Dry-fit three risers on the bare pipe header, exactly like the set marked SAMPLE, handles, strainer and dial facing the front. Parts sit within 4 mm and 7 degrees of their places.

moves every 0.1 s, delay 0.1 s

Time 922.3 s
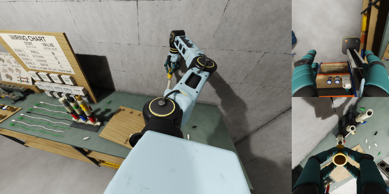C543 R546588414501600501558500418007t519488630i519511630m481510630r481488630e554548339 L424567182500600500527500596112t519566631i519434631m481434631r481566631e445540114 E426543

hold
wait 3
R505504502
R508509504
R508512505
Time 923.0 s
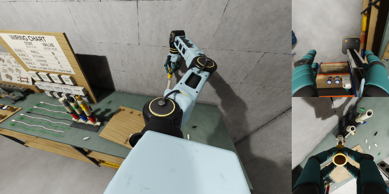C543 R546588414501600501558500418007t519488630i519511630m481510630r481488630e554548339 L424567182500600500527500596112t519566631i519434631m481434631r481566631e445540114 E426543

R505511503
R503510501
R501508499
R501508498500500501500
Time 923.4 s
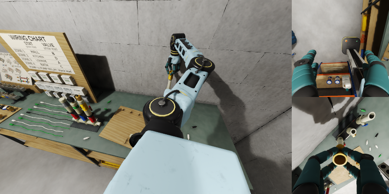C543 R548592416501600501558500418007t519488630i519511630m481510630r481488630e553549340 L424567182500600500527500596112t519566631i519434631m481434631r481566631e445540114 E426543

R500508498
R500510499
R500512499
R500509499
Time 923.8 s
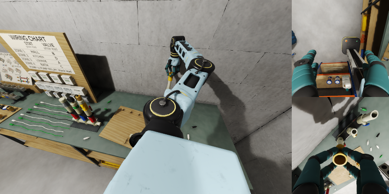C543 R548595416500600501558501418007t519488630i519511630m481510630r481488630e553550340 L424567182500600500527500596112t519566631i519434631m481434631r481566631e445540114 E426543

hold
hold
hold
R501507498
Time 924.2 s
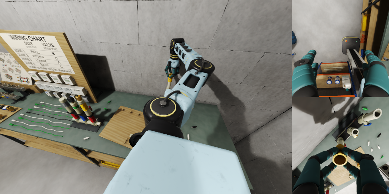C543 R548598416500600501558501418007t519488630i519511630m481510630r481488630e553551340 L424567182500600500527500596112t519566631i519434631m481434631r481566631e445540114 E426543

R501516499
R501523499
R500525499
R500526498
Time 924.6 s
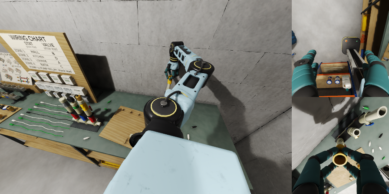C543 R548603416500600501558500418007t519488630i519511630m481510630r481488630e554552340 L424567182500600500527500596112t519566631i519434631m481434631r481566631e445540114 E426543

R500526498
R500525498
R500522499e499509500
R500515499e499508501
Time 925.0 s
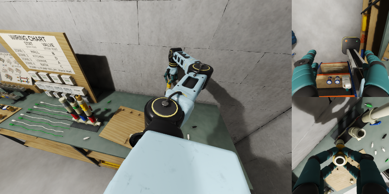C543 R548613416500600501558500418007t519488630i519511630m481510630r481488630e554554339 L424567182500600500527500596112t519566631i519434631m481434631r481566631e445540114 E426543

hold
hold
hold
hold
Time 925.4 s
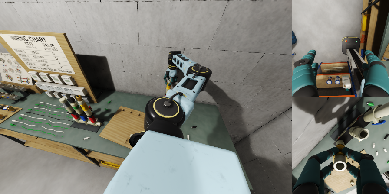C543 R548616416500600501558501418007t519488630i519511630m481510630r481488630e554557340 L424568182500600500527500596112t519566631i519434631m481434631r481566631e445540114 E426543

hold
Rt499507497i500489495m500489495r500511495
Rt499500499i500497498m500498498r500503498
Rt499493501i500507501m500508501r500494501
Rt499491501i500510501m500511501r500491501
Rt499491502i500510502m500512502r500490502
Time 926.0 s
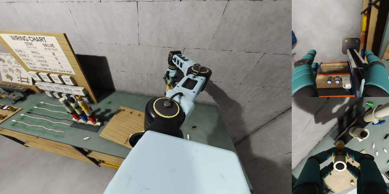C543 R548616416500600501558501418010t519486630i519513629m481512630r481487630e554557340 L424568182500600500527500596112t519566631i519434631m481434631r481566631e445540114 E426543

Rt500494501i500508501r500492501
Rt500498501i500503501m500503501r500497501
hold
Rt500501500i500499500m500499500r500501500
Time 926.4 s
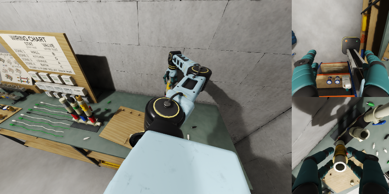C543 R548616416500600501558501418029t518478632i519523631m481523631r481478631e554557339 L424567182500600500527500596112t519566631i519434631m481434631r481566631e445540114 E426543

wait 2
R501490499
R500481499
R500469499
R500463498
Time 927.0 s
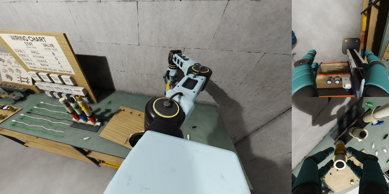C543 R548614416500600501558501418027t518478631i519522631m481522631r481478631e554556339 L424567182500600500527500596112t519566631i519434631m481434631r481566631e445540114 E426543

R500464498
R500471498
R500482499
hold
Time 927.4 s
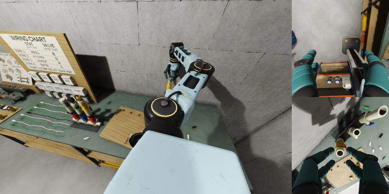C543 R548602416500600501558501418027t518478631i519522631m481522631r481478631e554552339 L424567182500600500527500596112t519566631i519434631m481434631r481566631e445540114 E426543

hold
hold
hold
B497501499
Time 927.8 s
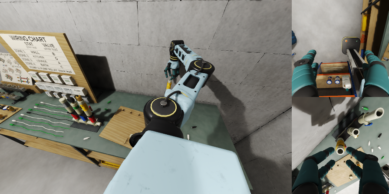C543 R548601416500600501558501418027t518478631i519522631m481522631r481478631e554552339 L424567182500600500527500596112t519566631i519434631m481434631r481566631e445540114 E426543

B489505494
B476511488
B464516481
B454521477
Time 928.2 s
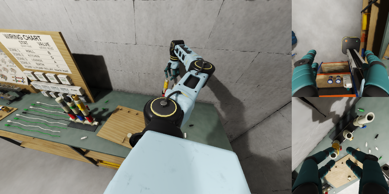C543 R549601415501600500558500418027t518478631i519522631m481522631r481478631e554551339 L425568181501600499527500596112t519566631i519434631m481434631r481566631e447540113 E426543

B447525473
B443527471
B442527470
B444526471
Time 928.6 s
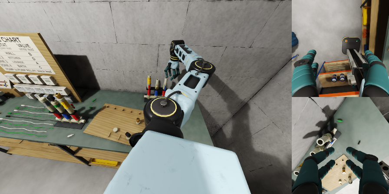C543 R548600416500600501558501418027t518478631i519522631m481522631r481478631e549552342 L424567182500600500527500596112t519566631i519434631m481434631r481566631e444541115 E426543

B449524473
B457520477
B466516482
B477510488
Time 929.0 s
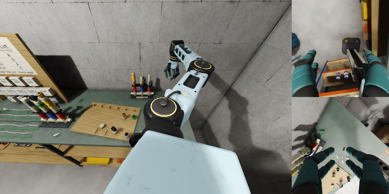C543 R548600416500600501558501418027t518478631i519522631m481522631r481478631e550552342 L423567182500600500527500596112t519566631i519434631m481434631r481566631e443540116 E426543

R495500501500500499500 B490504495
hold
R496501503
hold
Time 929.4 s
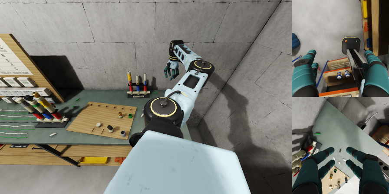C543 R547600416501600501558501418027t518478631i519522631m481522631r481478631e553552340 L423568182500600500527500596112t519566631i519434631m481434631r481566631e445540115 E426543

hold
R504498496
hold
hold
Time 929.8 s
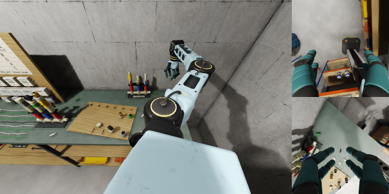C543 R548600416501600501558501418027t518478631i519522631m481522631r481478631e554552339 L424567182500600500527500596112t519566631i519434631m481434631r481566631e445540114 E426543

hold
hold
hold
hold
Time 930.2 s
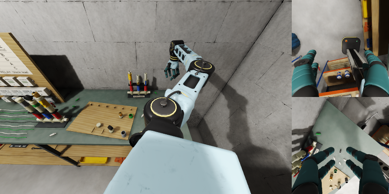C543 R548601416501600501558500418027t518478631i519522631m481522631r481478631e554552339 L424567182500600500527500596112t519566631i519434631m481434631r481566631e446540114 E426543

hold
R488505492t500494500i500506500m500506500r500494500
R473512485500499500500
R457519477500498500500
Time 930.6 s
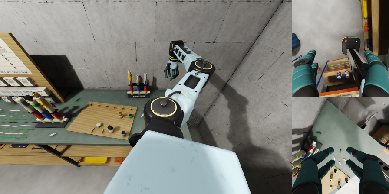C543 R546601415501600501558501418032t518476631i519524631m481524631r481476631e554552339 L424567182500600500527500596112t519566631i519434631m481434631r481566631e445540114 E426543

R448523471
R444526467499498501500e510508491
R443527464499498501500e507507494
R445528460499497501500e506506495
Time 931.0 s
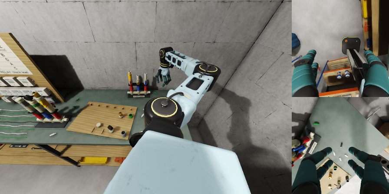C543 R529609406501600501559500420039t518472631i519528631m481528631r481473631e558553335 L424567182500600500527500596112t519566631i519434631m481434631r481566631e445540114 E426543

R447528457499497501500e505504496
R450528454499497501500e504504497
R452528452e501504499 Le500501499
R453528451499498501500e498503502
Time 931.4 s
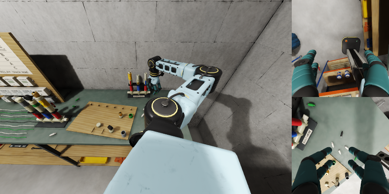C543 R512619392501600501562500422039t518472631i519528631m481528631r481472631e560554334 L424567182500600500527500596112t519566631i519434631m481434631r481566631e445540114 E426543

R453528450499497501500e496503504
R454528450e490504509
R455528449499497501500
R456528449
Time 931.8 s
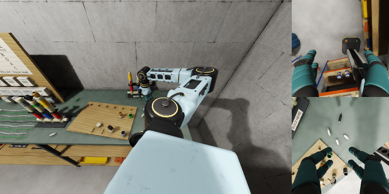C543 R496629376501600501564500423039t518472631i519528631m481528631r481472631e559556335 L424567182500600500527500596112t519566631i519434631m481434631r481566631e445541114 E426543

R456529449499497501500
R457529448e471502522
R457528448499497501500e466506523
R457528448
